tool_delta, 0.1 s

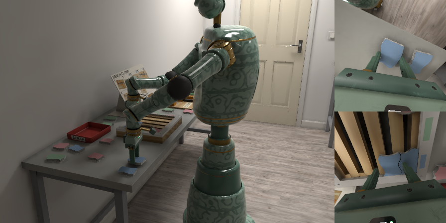R -191 640 1681, -1 100 2, -28 2 -96, 65. L -156 683 1305, -1 100 0, -21 -1 -98, 52. Base. Camera 708, 0 33 94, 100 1 0

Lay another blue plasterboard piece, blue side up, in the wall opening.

R500490481500500502500 L498495471500500495490 B500500500
